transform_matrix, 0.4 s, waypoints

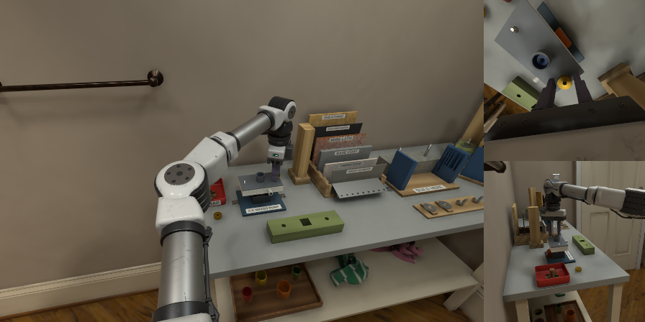R 739 -414 905, 0 -1 -100, 73 -68 0, 35. Camera 250 -40 1342, 75 -38 -54, -45 -89 0
matrix: 0.681 0.732 -0.005 0.739 0.732 -0.681 -0.011 -0.414 -0.011 0.004 -1.000 0.905; gripper: 0.035

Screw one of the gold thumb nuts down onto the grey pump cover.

matrix: 0.410 0.912 -0.008 0.738 0.912 -0.410 -0.009 -0.414 -0.011 -0.003 -1.000 0.904; gripper: 0.000
